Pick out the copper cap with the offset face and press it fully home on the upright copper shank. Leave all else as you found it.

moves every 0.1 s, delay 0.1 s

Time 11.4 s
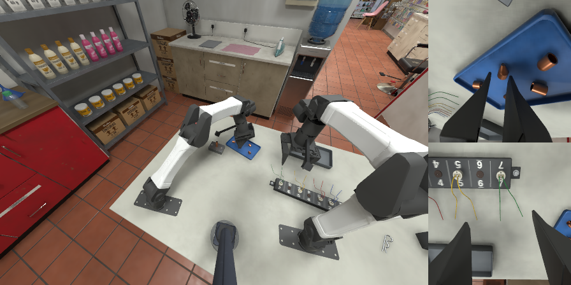C549 R581622323500600499403500523075 L540652371540589478510520597021

L507503503502499495500
L506502502501499497500
hold
hold
hold
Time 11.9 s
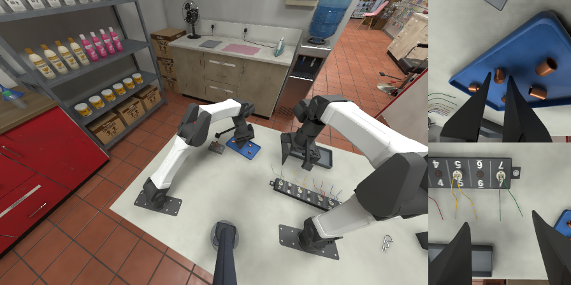C549 R581622323500600499403500523075 L541653372543588479510518598021

L502499500499499499479
hold
hold
L502499500
hold
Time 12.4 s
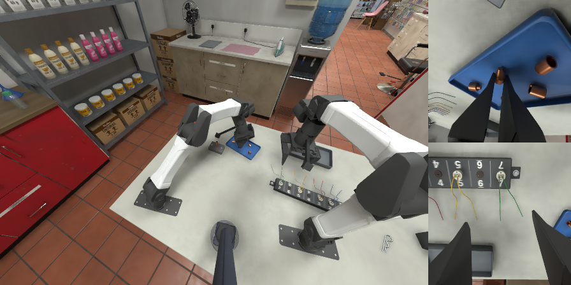C549 R581622323500600499403500523075 L541653372543588479510518598012

hold
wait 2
L500494502505502501500
L498488506512504502500
L494483508518506506500
L491480510524508509500
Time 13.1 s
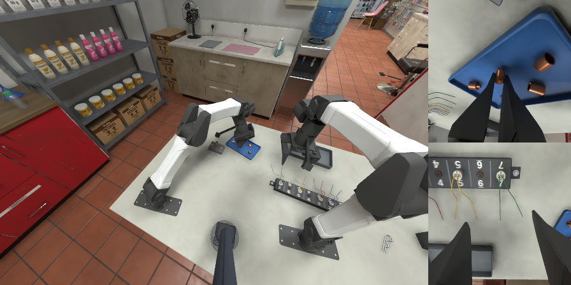C549 R581622323500600499403500523075 L541651372541590483512513598012

L489481510526509512500
L485482509527508514500
L482482509527508515500
L479482509526507516500
L477481509526507516500
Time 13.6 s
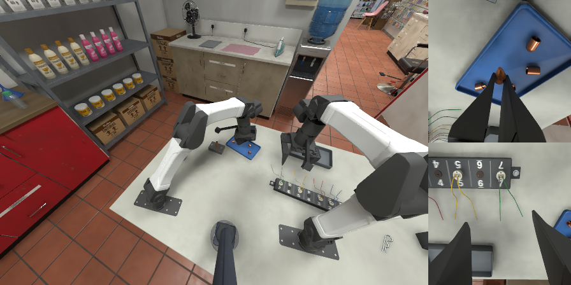C549 R581622323500600499403500523075 L537644371527596505522489597012

L476481509525507517500
L474481508524507517500
L474481508524508518500
L474481507523508519500
L474482507523508519500
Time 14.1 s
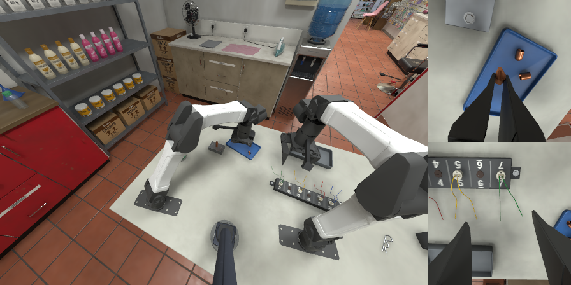C549 R581622323500600499403500523075 L528639370509596527535472589012

L475482507523508520500
L474482506522508520500
L476482506522508521500
L477483506521508521500
L478484506520508521500
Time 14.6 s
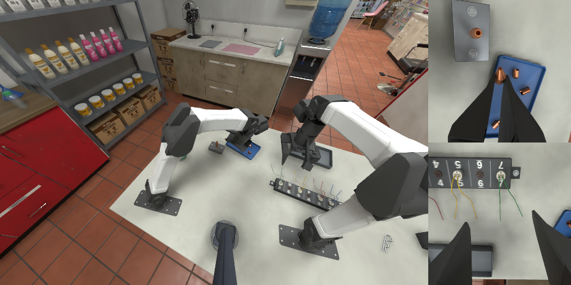C549 R581622323500600499403500523075 L519635370490588547551464578012

L479485506519508522500
L482487506518509522500
L484490505518509523500
L486491504517509524500
L487491504517509524500
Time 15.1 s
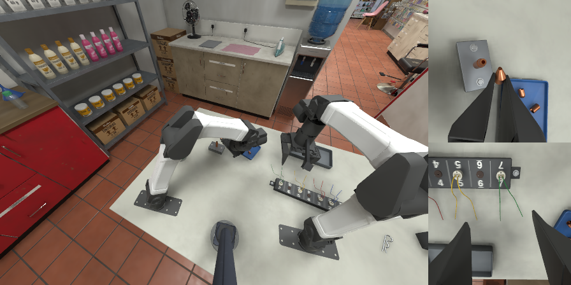C549 R581622323500600499403500523075 L512634369474573563568467566012

L489491504517509524500
L490491503516510524500
L493492502515510524500
L496494502514510523500
L498497502512509520500
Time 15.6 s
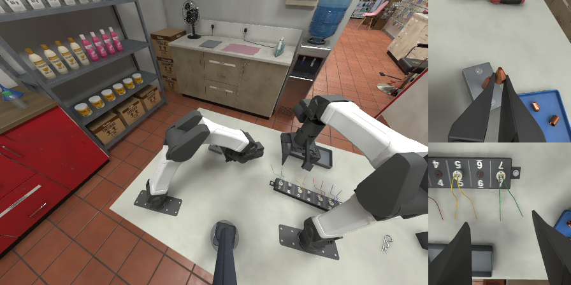C549 R581622323500600499403500523075 L508634369464554576582480553012

L500499502510508517500
L501502502
L502504502505503506500
L502503502
L502503502
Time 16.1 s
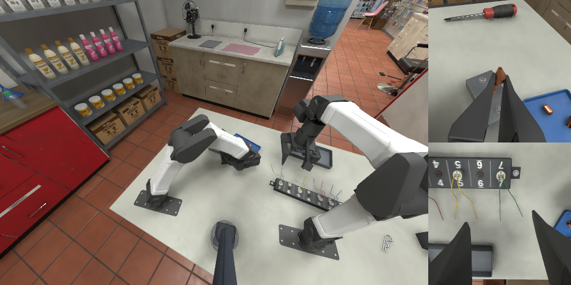C549 R581622323500600499403500523075 L508635369462543582587488547012

L502501501502501501500
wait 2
L501499501
hold
L499498503502502503500
L498498505502502504500
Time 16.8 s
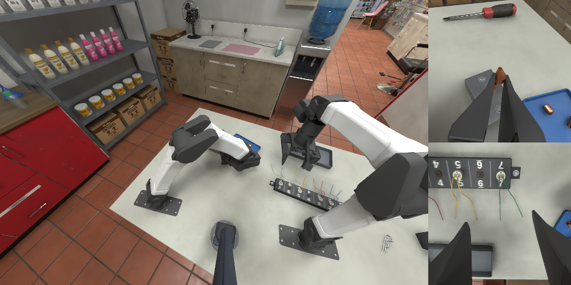C549 R581622323500600499403500523075 L508636369462543582587488547012

L498500506501503505500
L499502505
L500503504501502503500
L501503502
L501502502
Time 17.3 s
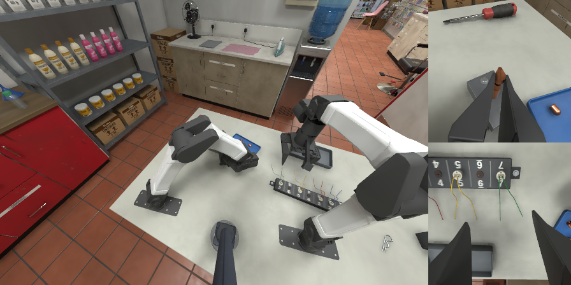C549 R581622323500600499403500523075 L506638370461542582589492546012

L501503501
L500506500499500500500
L500510499497500499500
L500514498495499498500
L500518497493498497500
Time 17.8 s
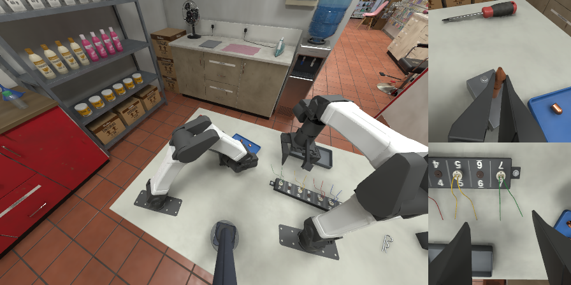C549 R581622323500600499403500523075 L506639370461542582589492546012

L500519497493498497500
L499518497494498497500
L499515497
hold
L499514497494498496500
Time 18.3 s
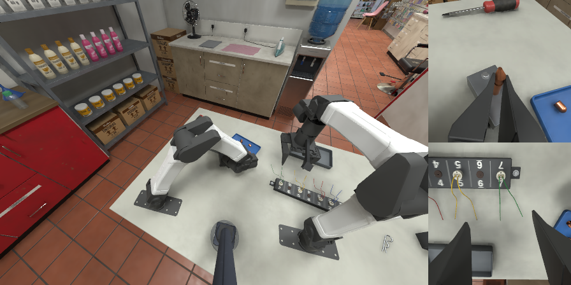C549 R581622323500600499403500523075 L506641370461543581588493546012

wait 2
L499524493490497493500
L500535490486496491500
L500544487482494488500
L500551484478493487500
L500550484477493487500
L499548484478494488500
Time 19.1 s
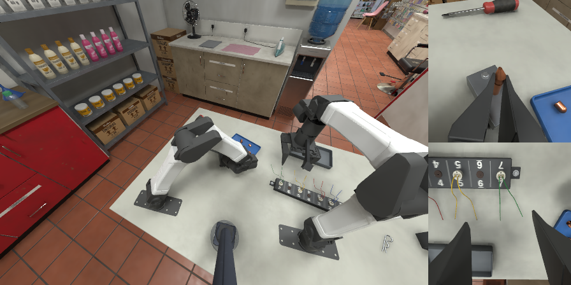C549 R581622323500600499403500523075 L507642370461543581588491547012

L499535488483495491500
L500522493488497494500
L500510496493498497500
L500500499498500499500
L501491501503501502500
L502483503506503504500
L502483503507503504500
L502484503
hold
L502485503506502504500
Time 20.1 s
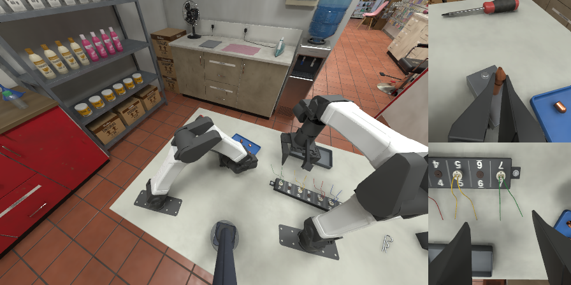C549 R581622323500600499403500523075 L507641370461542582588492546012

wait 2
L500491501502501503500
L498497500499500503520
L498498499
hold
L498499499499500501500
hold
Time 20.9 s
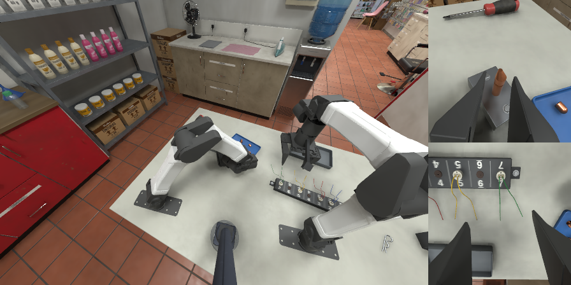C549 R581622323500600499403500523075 L506641369461542582589494546032

L498495495500499500500
L499490490500498500500
L500481483
L501473476499497501500
L503468471499497502500
L506466470
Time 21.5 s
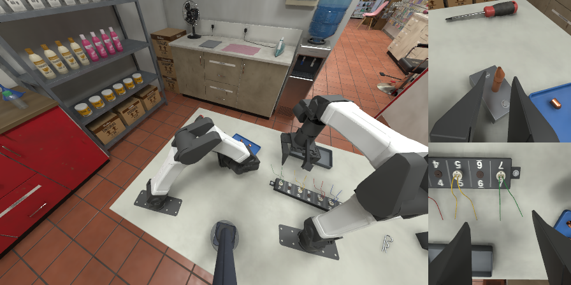C549 R581622323500600499403500523075 L509636365461542582589492546032

L506470474499498502500
L505478480499499502500
L502487487
hold
hold
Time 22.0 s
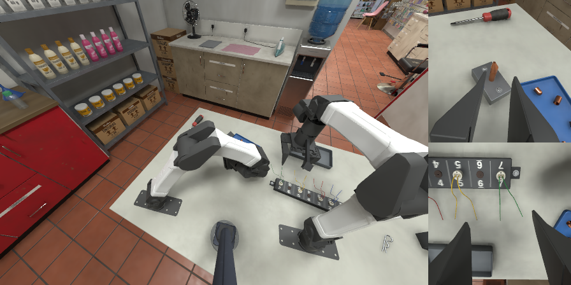C549 R581622323500600499403500523075 L513626358462542583589491545032

hold
hold
L498502499499499500500
L498502499
hold
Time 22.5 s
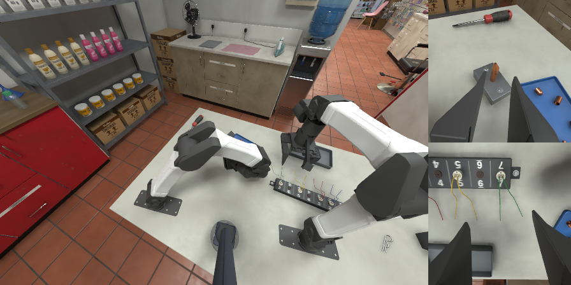C549 R581622323500600499403500523075 L513626357461542582589492545032

hold
hold
hold
hold
hold
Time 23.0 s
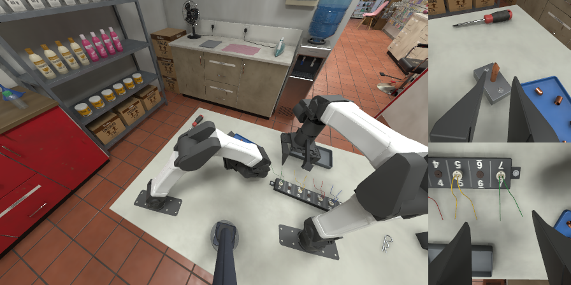C549 R581622323500600499403500523075 L513626357461542582589493545032

hold
hold
hold
hold
hold
hold
hold
hold
hold
hold
hold
hold
hold
hold
hold
hold
hold
hold
hold
hold
hold
hold
hold
hold
hold
hold
hold
hold
hold
hold
hold
hold
hold
hold
hold
hold
hold
hold
hold
hold
hold
R500500501
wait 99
done
